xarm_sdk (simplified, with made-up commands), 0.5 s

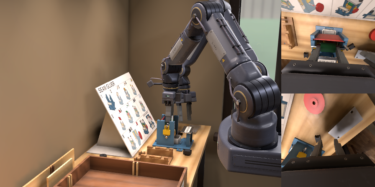R 351 -294 72, -14 16 -98, -75 -66 0, 36. L 393 -132 114, 0 0 -100, 0 -100 0, 47. Base. Camera 104 1397 552, 26 -94 -21, -96 -27 2
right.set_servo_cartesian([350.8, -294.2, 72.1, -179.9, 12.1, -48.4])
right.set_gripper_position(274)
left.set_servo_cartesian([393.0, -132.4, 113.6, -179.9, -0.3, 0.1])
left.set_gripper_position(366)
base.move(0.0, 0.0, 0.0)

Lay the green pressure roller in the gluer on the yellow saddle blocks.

right.set_servo_cartesian([350.7, -294.4, 72.1, -179.9, 12.1, -48.4])
left.set_servo_cartesian([393.4, -132.2, 110.2, -179.4, -0.4, 0.1])
left.set_gripper_position(481)
base.move(-0.2, -0.1, 0.0)
